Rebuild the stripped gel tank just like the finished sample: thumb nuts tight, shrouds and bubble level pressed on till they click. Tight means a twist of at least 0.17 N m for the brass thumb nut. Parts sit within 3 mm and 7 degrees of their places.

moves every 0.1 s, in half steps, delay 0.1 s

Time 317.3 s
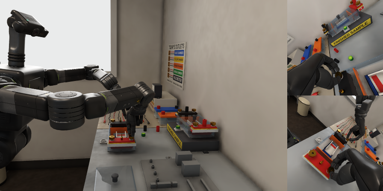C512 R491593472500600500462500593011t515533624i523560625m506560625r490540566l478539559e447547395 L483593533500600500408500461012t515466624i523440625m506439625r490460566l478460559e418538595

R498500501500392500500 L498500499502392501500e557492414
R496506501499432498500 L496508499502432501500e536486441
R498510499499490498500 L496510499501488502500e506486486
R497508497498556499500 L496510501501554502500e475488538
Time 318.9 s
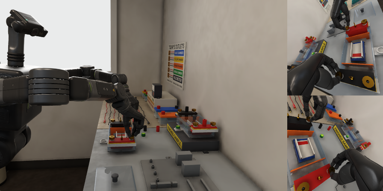C512 R490594472500600499578500563012t513534624i524561626m506561625r490540566l478539559e440530386 L483593534500600501436499577010t515466624i523440625m506443624r490460566l478460559e409540603

R497504505502596499500 L501508502500596500500m501491504
R497504505502606499500t505500501 L500508500499608502500m501490504
R497504505502614499500e537492591 L500508500499616502500e570522423
R497504505500622500500t505500501 L499508498499624502500m501489505e579510402
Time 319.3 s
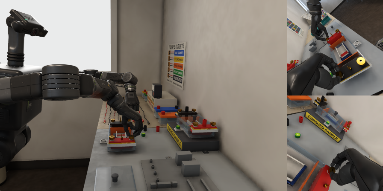C512 R490594472499600500600501504012t514533624i524560625m506561625r490540566l478539559e445528394 L483594534500600501494499600011t514467624i523440625m506442624r490460566l478460559e417545596

R497504503499626498500 L499508498500628500500t501500500e577502388
R497504503499610498500 L499508498498610501500m501489505e563500396
R497504503499566498500m500499500 L498508499498568501500m500488505
L498508499
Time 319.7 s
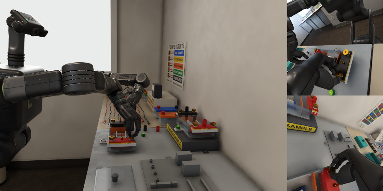C512 R490594472500600500575500434012t515534625i524561625m506562625r490540566l478539559e451528413 L483593534500600500564500577011t515467624i524439625m507442624r490460566l478460559e430546578

Rm500498500 Lm500487505
Rt502499500 Lm500487506
Li500501500m501486506
R499502502t499500499m500497499
